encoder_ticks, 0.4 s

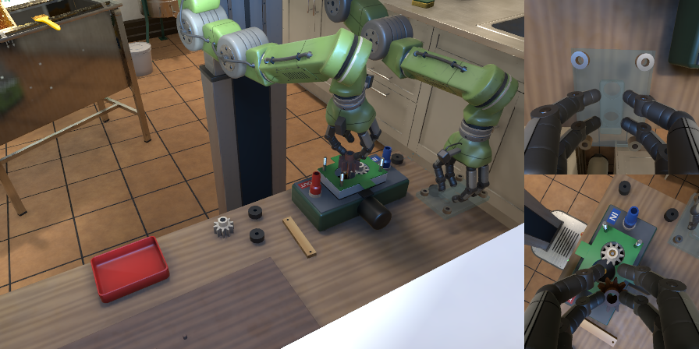R joints -11 4 68 39 134 158 102, 510 -22 1045, -18 32 -93, 87 49 0, 13, tips 18 -15 147, 18 15 146, -18 16 147, -18 -16 147. L joints -1 29 33 34 40 -118 41, 636 184 929, 0 -1 -100, -100 -1 0, 23, tips 18 19 146, 18 -20 146, -18 -20 146, -18 19 146. Torso joints 800. Base. Camera 1087 -517 1548, -71 34 -61, 45 89 -3
1920,2097,2822,2494,3576,3849,3213,13,18,-15,147,18,15,146,-18,16,147,-18,-16,147,2033,2374,2419,2440,2501,710,2518,23,18,19,146,18,-20,146,-18,-20,146,-18,19,146,800,0,0,2048

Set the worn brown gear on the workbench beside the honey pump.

1921,2210,2832,2284,3558,3821,3008,13,18,-15,146,18,15,146,-18,9,144,-18,-8,145,2033,2379,2395,2460,2503,707,2520,9,18,13,143,18,-9,142,-18,-8,142,-18,7,141,804,0,0,2048
